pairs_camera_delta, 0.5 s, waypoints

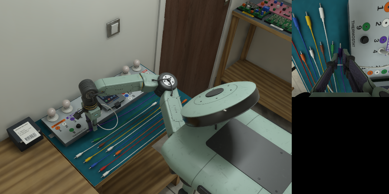R -250 140 1519, -2 70 71, -62 -57 54, 12. Base. Camera 2112, 5 -71 -70

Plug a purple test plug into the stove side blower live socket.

position x=-19 y=+19 z=-37 rotation rx=+1.5 ry=+24.4 rz=+15.8 grip=-2 | base forward=+0 left=+0 turn_left=+0.0
